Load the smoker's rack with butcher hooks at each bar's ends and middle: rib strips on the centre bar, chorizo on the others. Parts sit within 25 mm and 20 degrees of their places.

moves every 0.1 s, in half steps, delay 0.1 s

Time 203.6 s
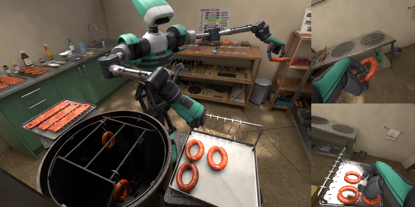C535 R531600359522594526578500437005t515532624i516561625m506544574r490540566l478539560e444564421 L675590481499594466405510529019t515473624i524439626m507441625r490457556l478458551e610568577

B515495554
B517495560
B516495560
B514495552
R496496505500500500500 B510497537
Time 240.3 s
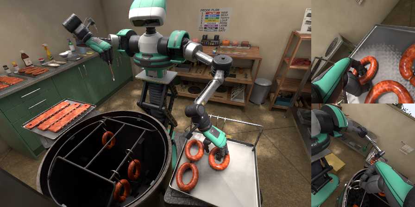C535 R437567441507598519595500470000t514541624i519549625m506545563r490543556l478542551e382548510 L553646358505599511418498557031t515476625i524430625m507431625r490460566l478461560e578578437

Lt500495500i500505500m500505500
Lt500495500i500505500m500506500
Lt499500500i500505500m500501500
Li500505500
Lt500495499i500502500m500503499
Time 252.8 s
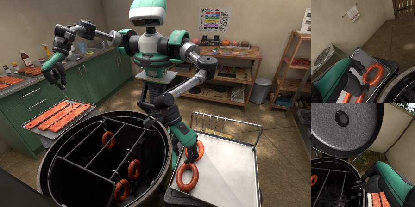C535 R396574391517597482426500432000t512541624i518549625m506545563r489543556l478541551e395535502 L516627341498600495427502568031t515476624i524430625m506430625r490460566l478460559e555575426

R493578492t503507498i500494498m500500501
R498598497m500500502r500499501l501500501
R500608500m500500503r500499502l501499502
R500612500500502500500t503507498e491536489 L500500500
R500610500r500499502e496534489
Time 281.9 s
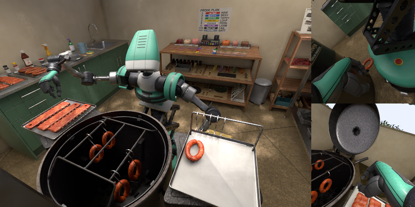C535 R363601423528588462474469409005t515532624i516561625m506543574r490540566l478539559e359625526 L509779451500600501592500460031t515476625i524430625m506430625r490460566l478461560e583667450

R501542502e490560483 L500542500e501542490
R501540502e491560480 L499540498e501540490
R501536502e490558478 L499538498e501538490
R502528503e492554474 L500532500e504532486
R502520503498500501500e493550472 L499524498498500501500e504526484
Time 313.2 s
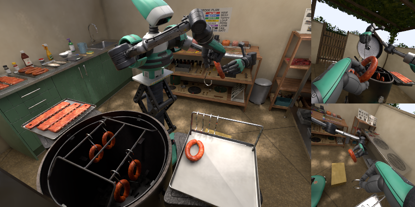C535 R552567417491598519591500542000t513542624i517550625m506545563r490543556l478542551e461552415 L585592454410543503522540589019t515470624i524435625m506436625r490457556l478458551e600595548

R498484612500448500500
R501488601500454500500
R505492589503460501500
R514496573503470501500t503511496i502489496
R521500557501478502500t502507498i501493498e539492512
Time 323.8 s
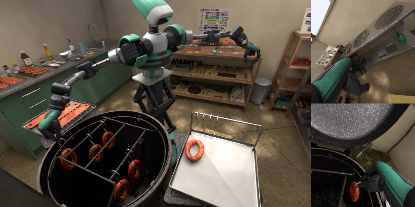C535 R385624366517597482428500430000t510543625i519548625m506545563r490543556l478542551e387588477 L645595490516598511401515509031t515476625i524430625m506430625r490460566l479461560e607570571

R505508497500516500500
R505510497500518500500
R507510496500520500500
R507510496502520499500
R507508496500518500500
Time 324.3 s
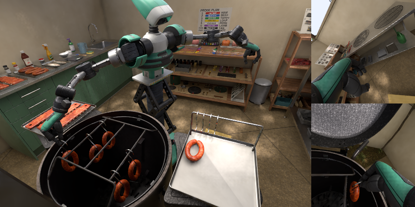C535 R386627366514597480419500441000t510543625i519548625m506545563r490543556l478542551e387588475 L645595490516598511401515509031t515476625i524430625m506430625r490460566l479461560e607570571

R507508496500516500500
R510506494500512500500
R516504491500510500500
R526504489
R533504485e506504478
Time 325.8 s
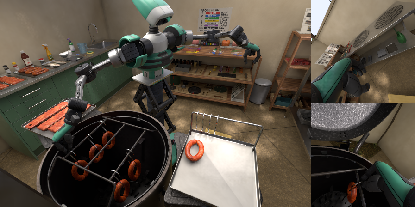C535 R393639362512597479412500452000t510542625i518547624m506545563r490543556l478542551e389589468 L646595490516598511401515509031t515476625i524430625m506430625r490460566l479461560e607570571

R497502502498474501500t500500499i500503501
R496500500500468500500t500499500i500502501
R497498499500468500500t501498500i500503501e497502518
R497498499498472501500t502496500i500507501m500499502r500499501l500499501
R498498501498480501500t505489499i499513500m500499505r500498504
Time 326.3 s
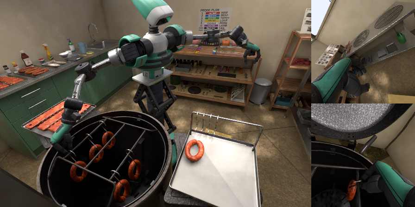C535 R393640362516597482427500432000t509539625i518551626m506545563r490543556l478542551e387589473 L645595490516598511401515509031t515476625i524430625m506430625r490460566l479461560e607570571

R500500500500488500500t504488499i497516500m500500506r500499504l501498504
Rt504492500i497513500m500500506r500499503l501498506
Rt502497500i499505499r500499506
R500498500i499499499l500500504
Rm500500502
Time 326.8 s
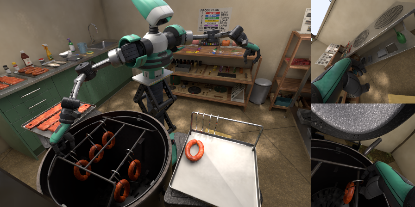C535 R393640362518597483432500427011t514528624i516565626m506544570r490540563l478539558e387588473 L645595490516598511401515509031t515476625i524430625m506430625r490460566l479461560e607570571

Rm500500502
Rm500500502r500500501
Rm500500502
hold
Rm500499501
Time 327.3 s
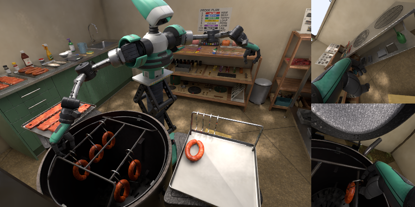C535 R393640362518597483432500427011t515528624i515565625m506544573r490540566l478539559e387588473 L645595490516598511401515509031t515476625i524430625m506430625r490460566l479461560e607570571

Rm500499501
hold
hold
hold
hold
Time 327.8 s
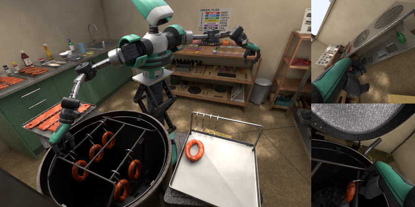C535 R393640362518597483432500427010t515528624i515565625m507543574r490540566l478539559e387588473 L645595490516598511401515509031t515476625i524430625m506430625r490460566l479461560e607570571

hold
hold
hold
hold
hold
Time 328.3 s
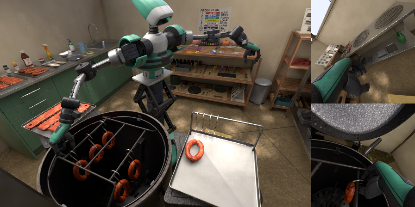C535 R393640362518597483432500427010t515528624i515565625m507543574r490540566l478539559e387588473 L645595490516598511401515509031t515476625i524430625m506430625r490460566l479461560e607570571

hold
hold
hold
hold
R498486501
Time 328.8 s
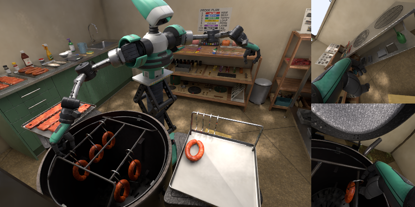C535 R393640362518597483432500427010t515528624i515565625m507543574r490540566l478539559e387588473 L645595490516598511401515509031t515476625i524430625m506430625r490460566l479461560e607570571

R496468505
R495446507500498500500
R497432511t500503500i500498500e496492509
R515438510500494500500
R534454506500488500500t501507499i501494499m500500498r500500498l501500499
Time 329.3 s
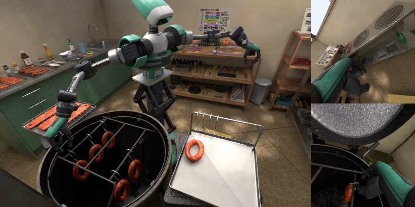C535 R392630363518597483433500426010t515529624i515564625m507543574r490540566l478539559e386586475 L645595490516598511401515509031t515476625i524430625m506430625r490460566l479461560e607570571

R564470503502478499500t501500500i500499500m499500500r499500500l501500500
R587476503501470497500t500504499i500497499
R603478503501466497500t500499501i500501501m500500501r500500501e502498487
R609476504501464497500t500502500i500498500e503500482
R610476503501462497500t501506498i501494498m500500498r500500498l500500498e506500474
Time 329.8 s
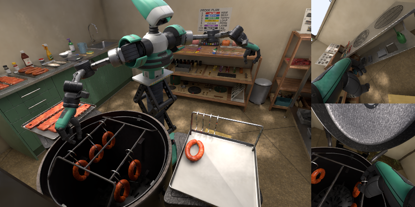C535 R410621365522597488449501414003t515534624i516560625m506543574r490540566l479539559e386585474 L645595490516598511401515509031t515476625i524430625m506430625r490460566l479461560e607570571

R609478504501460497500t500499500i500501500m500501500r500501500l500500501
R610476503501460497500m500500501r500500501
R610476503501460497500r500500501l500500501
R609476502501460497500
R609478502500458496500e518494448
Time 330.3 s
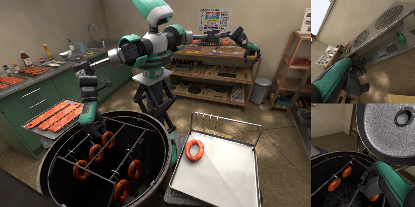C535 R439615366526596497482502402004t515533624i516561625m506543574r490540566l479539560e388583465 L645595490516598511401515509031t515476625i524430625m506430625r490460566l479461560e607570571

R610476503500458496500
R610474503500458496500
R610476503501458497500
R610476503501458497500
R610476503500458496500
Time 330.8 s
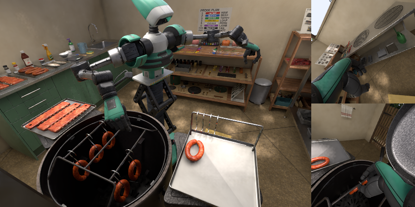C535 R468609367528596508520503402005t515532624i516561625m506543575r490540566l478539559e393578450 L645595490516598511401515509031t515476625i524430625m506430625r490460566l479461560e607570571

R610478503500458496500
R610478503500458496500
R610476503501460497500
R612476502499460498500
R612476502498460497500
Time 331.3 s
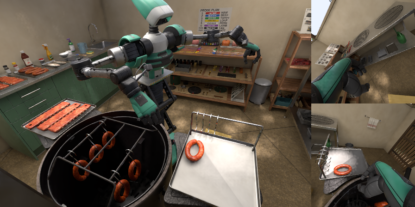C535 R496603368525595520555503417005t515532624i516561625m506543575r490540566l478539559e406569433 L645595490516598511401515509031t515476625i524430625m506430625r490460566l479461560e607570571

R611476505500462496500
R611476505500464496500e589460451
R610476503501464497500e599462455
R609476502498464497500e602466464
R609488504499470498500e604478472
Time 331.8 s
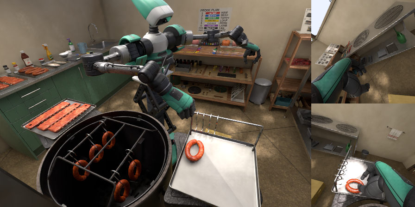C535 R526597369518594528581502441005t515532624i516561625m506543575r490540566l478539559e428558419 L645595490516598511401515509031t515476625i524430625m506430625r490460566l479461560e607570571

R604500505499476498500
R596516507501484497500
R584528505499492498500
R559528503499498498500
R536522502
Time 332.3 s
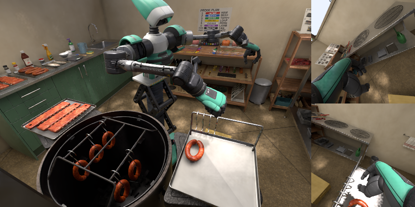C535 R552599371514594531591501459005t515532624i516561625m506543575r490540566l478539559e454557414 L646595490516598511401515509031t515476625i524430625m506430625r490460566l479461560e607570571

R514512501
hold
hold
R500498500
R501502502
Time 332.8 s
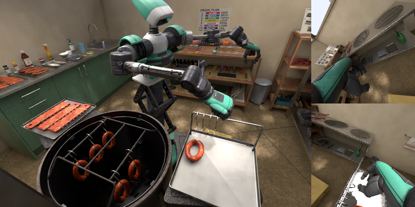C535 R556602371514594531591500459005t515532624i516561625m506543575r490540566l478539559e458558414 L645595490516598511401515509031t515476625i524430625m506430625r490460566l479461560e607570571

R503514505
R505528509498500501500
R508542514
R508550518498498501500e501512497
R507548517e499510498
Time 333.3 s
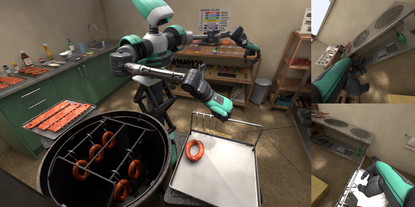C535 R558607373514594530591500459005t515532624i516561625m506543575r490540566l478539559e458560413 L645595490516598511401515509031t515476625i524430625m506430625r490460566l479461560e607570571

R507536512e499504498
R502524508e500506500
hold
hold
Rt500503500i500498500
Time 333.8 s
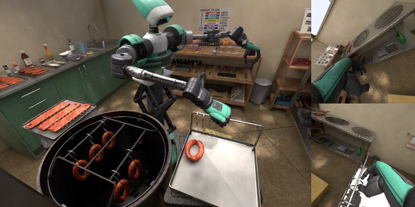C535 R559615376513594530591500459005t515532624i516561625m506543575r490540566l478539559e458561413 L645595490516598511401515509031t515476625i524430625m506430625r490460566l479461560e607570571

Rt500505500i500496500
Rt500505500
R500500500t500505500i500496500
Rt500504500i501496500
Rt500504500i501496500
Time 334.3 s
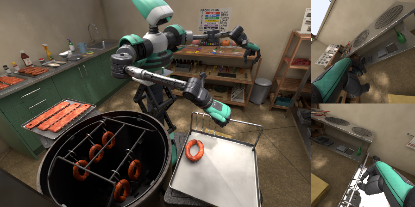C535 R559615376513594530591500459000t515538624i516557625m506543575r490540566l478539559e458561413 L645595490516598511401515509031t515476625i524430625m506430625r490460566l479461560e607570571

Rt500504500i501495500
Ri500496500
Rt500505499i500496499m500500499
Rt500510497i501491497m500500497r500500497l501500498
Rt500507498i501494498
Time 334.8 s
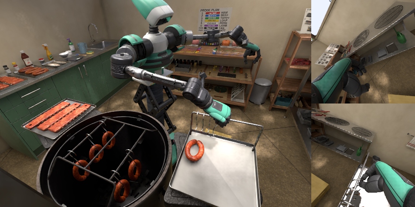C535 R559615376513594530591500459000t515542625i516553626m506543574r490540566l478539559e458561413 L645595490516598511401515509031t515476625i524430625m506430625r490460566l479461560e607570571

Ri501495498m500500497r500500497l501500497
Rm500500497r500500497
Rm500500497l500500498
Rm500500497r500501498l500501498
R500498500r500501498
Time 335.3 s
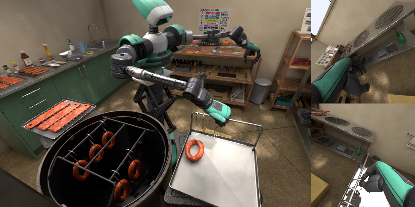C535 R559615376513594530591500459000t515543625i517552625m506543569r490540561l479540556e458561413 L645595490516598511401515509031t515476625i524430625m506430625r490460566l479461560e607570571

R499494498m500501498
R499488498r500501499
R499476498
R498464497
R495452491
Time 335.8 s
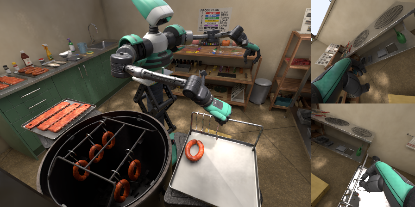C535 R559612375513594530591500459000t515543625i517553625m506544567r490541560l479541554e458561413 L645595490516598511401515509031t515476625i524430625m506430625r490460566l479461560e607570571

R492446486t501506498i501494498l500500499
R490442483498500501500r500500499
R486442480t501507498m500500499
R482436480497500502500i501493498e502474503
R479434484495500503500l500500499e499468505
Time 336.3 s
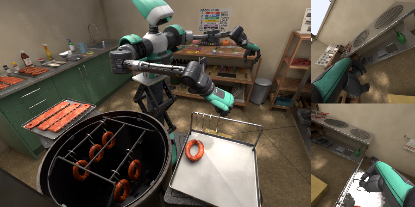C535 R556598371513595529591500459000t515543624i517553626m506544566r490541559l478541554e459557414 L645595490516598511401515509031t515476625i524430625m506430625r490460566l479461560e607570571

R477428492492498502500m500500499r499501499
R479426503493496504500t501507497i501492497
R480426518493490504500t501508497m500500499
R486434536492484502500i501492497m500500499r500500499l500501499
R488448555492474502500t501509497i501492497
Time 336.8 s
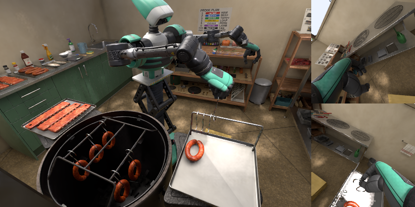C535 R551579371509597524593500464000t515543624i516552625m506544565r490542558l478541553e457549415 L645595490516598511401515509031t515476625i524430625m506430625r490460566l479461560e607570571

R494460573495466503500t502510497i502490497m500500498r500501498e485482506
R498472589498458501500t502511496i502489496
R501480601500452500500t502512496l501500499
R501484610500446500500i502488495m500501499
R501484615500442500500
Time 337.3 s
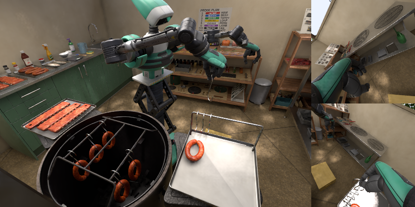C535 R550571393501598521600499498000t515543624i517552626m506544563r490543556l478542551e452546416 L645595490516598511401515509031t515476625i524430625m506430625r490460566l479461560e607570571

R503484618500440500500e513494502
R503484618501440502500e523488503
R503484618501440502500e532490503
R503486618500440500500e534492503
R504488615500444500500
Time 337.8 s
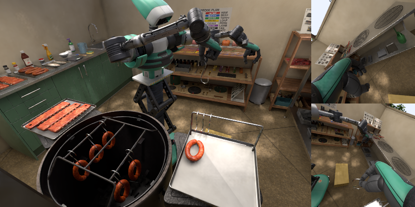C535 R550567423490598518587500549000t514543624i517552625m506545562r490543556l478542551e456544417 L645595490516598511401515509031t515476625i524430625m506430625r490460566l479461560e607570571

R505488608500448500500
R511490595501456502500
R515494582501464502500
R523498563501474502500t502510496i501491496e544488512
R527502547502482499500t501506498i500494498m500500501
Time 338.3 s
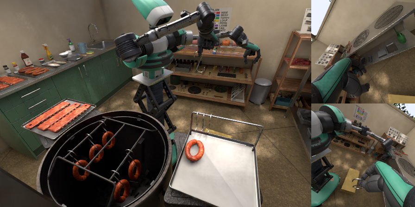C535 R552564447483598512561501580000t514543624i517552625m506545562r490543556l478542551e467543418 L645595490516598511401515509031t515476625i524430625m506430625r490460566l479461560e607570571

R527504531502490499500t501505498i500495498m500499502r500500501l500500501
R523506519500494500500m500499503r500499502l500499502
R519504510500498500500i501494498
R512502505m500500502r500499502
R506502503i501494498l501500501
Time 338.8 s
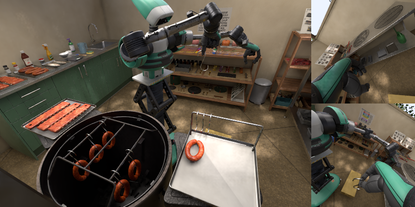C535 R558565454482598511555500584000t514543624i516553626m506544565r490542558l478541553e476541420 L645595490516598511401515509031t515476625i524430625m506430625r490460566l479461560e607570571

Rt501506498
Rt501507498i501493498
Rr500500499
Rm500500499
Rr500501499l500500499
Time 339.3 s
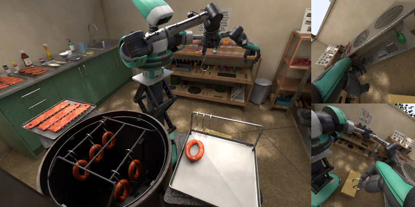C535 R559566454482598511555500584000t514543624i516553626m506545566r490542559l479541553e477542421 L645595490516598511401515509031t515476625i524430625m506430625r490460566l479461560e607570571

hold
Rt502506498i501494498e502514496
Rm500500501e509532492
Rr500500501l501500501e516544491
Rt501506498e517544493
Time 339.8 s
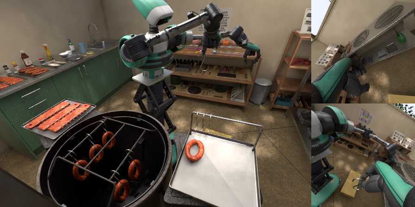C535 R559566454483598511555500584000t514543624i516553626m506545566r490542558l478541553e478545420 L645595490516598511401515509031t515476625i524430625m506430625r490460566l479461560e607570571

R499498498r500499501e518544494
Re517538497
hold
hold
hold
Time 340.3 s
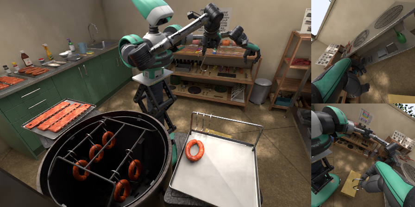C535 R559566454482598511555500584000t514542624i516553626m506545566r490542559l479541554e482554419 L645595490516598511401515509031t515476625i524430625m506430625r490460566l479461560e607570571

hold
R500500500
B500500492
B499501475
B499501457
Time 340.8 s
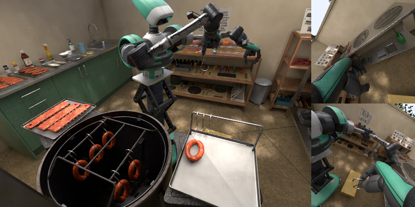C535 R558565453482598511556500583000t514542624i516553626m506545566r490541559l479541554e481554419 L645595488516598511402515510031t515476625i524430625m506430625r490460566l479461560e608570570

B499502448
B499502448
B499501457
B500500474
B500500488
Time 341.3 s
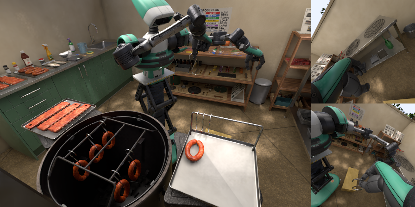C535 R544565444485598514569500572000t514542624i516553626m506545566r490541559l479541554e463554423 L636595464517598508405515526031t515476625i524430625m506430625r490460566l479461560e613570552

B500500488
B500500480
B500500469
B500499460
B501499450
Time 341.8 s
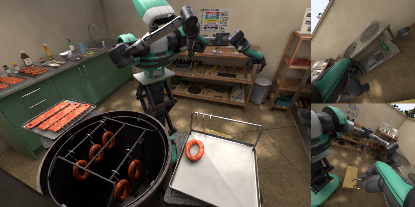C535 R538565440486598515574500567000t514542624i516553626m506545566r490541559l479541554e456554425 L631595453518598507407515534031t515476625i524430625m506430625r490460566l479461560e614570543

B501499442
B501499434
B501498428
B501498423
B501498420
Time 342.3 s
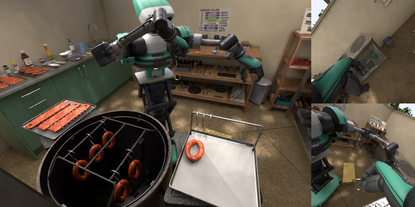C535 R516565431490598518588500548000t514542624i516553626m506545566r490541559l479541554e434554435 L609595423519598502417515554031t515476625i524430625m506430625r490460566l479461560e614570516

B501498417
B501498416
B500498417
B501499419
B501499423
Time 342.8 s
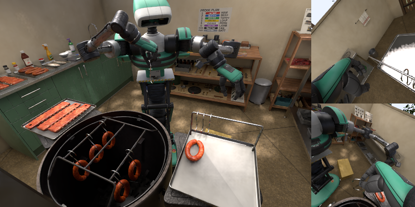C535 R485566428496598521598500520000t514542624i516553626m506545566r490541559l479541554e408554456 L572595392519598497437515576031t515476625i524430625m506430625r490460566l479461560e604570479

B501498428
B500498434
B501499440
B501499449
B501499458
